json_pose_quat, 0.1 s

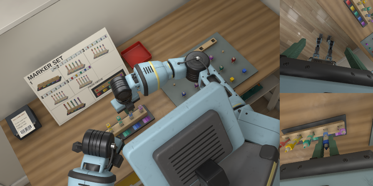R 566 -237 130, 0 -1 -100, -49 -87 0, 15. L 423 54 423, 0 0 -100, 0 -100 0, 110. Base. Camera 92 228 1481, 30 -36 -88, -89 -43 -13
{"right": {"position": [0.566, -0.237, 0.130], "rotation": [0.002, 0.967, -0.256, 0.002], "gripper": 0.015}, "left": {"position": [0.423, 0.054, 0.423], "rotation": [0.000, 1.000, 0.000, 0.001], "gripper": 0.110}, "base": [0.000, 0.000, 0.000]}

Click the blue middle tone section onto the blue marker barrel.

{"right": {"position": [0.567, -0.235, 0.125], "gripper": 0.000}}
